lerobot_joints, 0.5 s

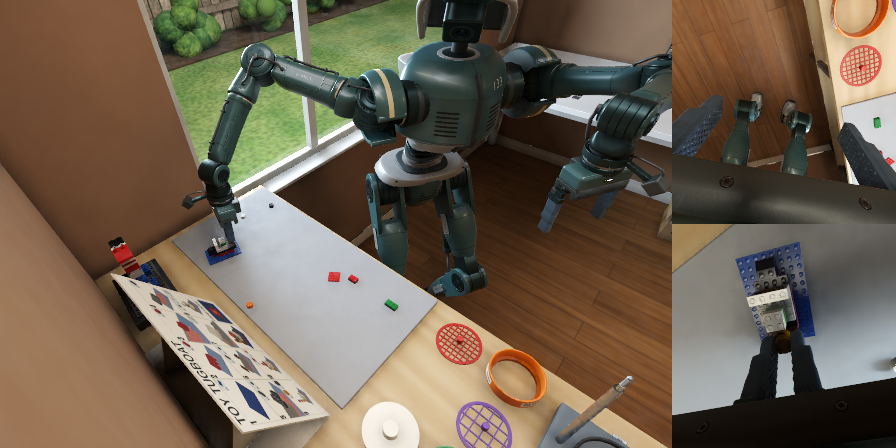R joints 64 133 -112 97 109 -43 31, 32 -655 60, 8 -5 -100, -97 -22 -7, 14. L joints 109 14 -93 80 -72 95 -114, 475 21 310, 0 0 -100, 0 -100 0, 110. Torso joints 369. Base. Camera 851 -540 797, -71 18 -68, 28 96 -4
{"right_j1.pos": 64.3, "right_j2.pos": 132.9, "right_j3.pos": -112.3, "right_j4.pos": 97.3, "right_j5.pos": 108.6, "right_j6.pos": -42.6, "right_j7.pos": 30.6, "right_grip.pos": 13, "left_j1.pos": 109.4, "left_j2.pos": 14.3, "left_j3.pos": -92.6, "left_j4.pos": 80.3, "left_j5.pos": -71.8, "left_j6.pos": 95.3, "left_j7.pos": -113.6, "left_grip.pos": 100, "t1.pos": 369.0, "forward.pos": 0.0, "left.pos": 0.0, "turn_left.pos": 0.0}

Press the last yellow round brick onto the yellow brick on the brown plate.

{"right_j1.pos": 63.2, "right_j2.pos": 130.8, "right_j3.pos": -111.3, "right_j4.pos": 96.0, "right_j5.pos": 108.5, "right_j6.pos": -44.2, "right_j7.pos": 31.9, "right_grip.pos": 0, "left_j1.pos": 109.4, "left_j2.pos": 14.2, "left_j3.pos": -92.6, "left_j4.pos": 80.2, "left_j5.pos": -71.8, "left_j6.pos": 95.3, "left_j7.pos": -113.6, "left_grip.pos": 100, "t1.pos": 369.0, "forward.pos": 0.0, "left.pos": -0.1, "turn_left.pos": 0.0}
